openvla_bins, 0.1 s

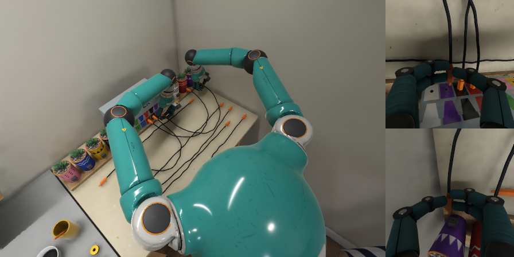R 60 -253 1080, 27 36 89, -61 78 -13, 5, tips 0 -13 130, 12 8 131, -12 10 131. L -140 -57 944, -15 68 72, -62 51 -60, 5, tips 0 13 130, 12 -8 132, -12 -10 131. Base. Camera 786, -2 -59 -81

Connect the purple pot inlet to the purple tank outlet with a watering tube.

126 129 132 129 127 126 0 128 128 128 128 128 128 128 128 128 126 128 132 128 130 131 0 128 128 128 128 128 128 128 128 128 128 128 128
